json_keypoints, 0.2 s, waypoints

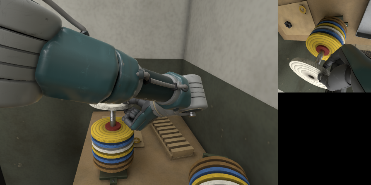R 353 -276 295, -32 95 5, -2 4 -100, 0, tips 16 37 124, 16 58 125, 6 45 62, -10 42 56, -22 42 51. Base. Camera 135 -718 527, 48 80 -36, 86 -50 4
{"arm": {"points": [391.2, -389.3, 289.9, 353.4, -276.1, 305.3, 353.0, -275.3, 285.4], "thumb": [16.0, 37.1, 123.7], "index": [15.9, 58.0, 124.8], "middle": [6.5, 44.6, 62.5], "ring": [-10.1, 42.5, 56.2], "little": [-21.8, 41.5, 51.4]}, "base": [0.0, 0.0, 0.000]}

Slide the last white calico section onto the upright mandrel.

{"arm": {"points": [390.3, -390.5, 269.5, 352.6, -277.6, 287.3, 352.0, -276.4, 267.4], "thumb": [17.8, 60.0, 113.8], "index": [20.0, 35.5, 114.5], "middle": [6.4, 44.8, 63.2], "ring": [-10.6, 42.0, 56.7], "little": [-21.1, 40.8, 52.1]}, "base": [0.0, -0.1, 0.000]}
